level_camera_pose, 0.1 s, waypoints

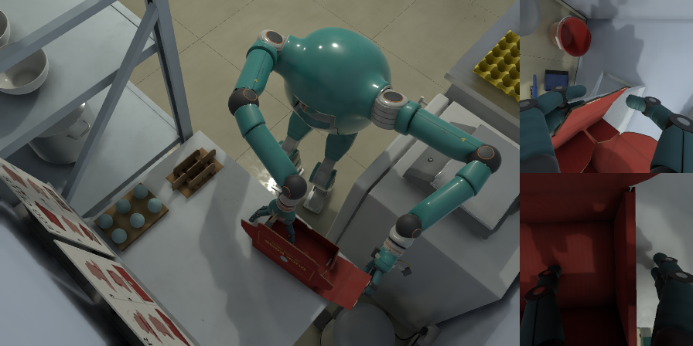R 88 1355 479, -21 95 -21, -80 -4 60, 126, tips 0 -75 145, 12 74 146, -12 74 147. L 356 1326 287, -46 64 -62, -24 -76 -61, 51, tips 0 35 132, 12 -33 134, -12 -34 133. Base. Camera 1376, 3 89 45, 100 -4 0
R522839370479595479420496560126t500500500i500500500m500500500 L589831322454564438476424439051t500500500i500500500m500500500 B500500500

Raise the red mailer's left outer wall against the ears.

R522841370476595480420493560126t500501501 L586828322455564438477424439051i500501500m500501500
